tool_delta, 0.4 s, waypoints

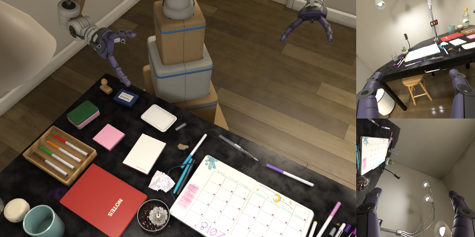R -139 590 651, 71 -8 -70, 19 -94 30, 126, tips 0 -74 146, 0 74 147. L 423 664 832, -36 21 -91, -85 32 41, 126, tips 0 75 146, 0 -74 147. Camera 874, 0 80 60, 100 0 0

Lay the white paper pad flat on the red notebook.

R531523577506532569500i500500500 L500500500500500500500
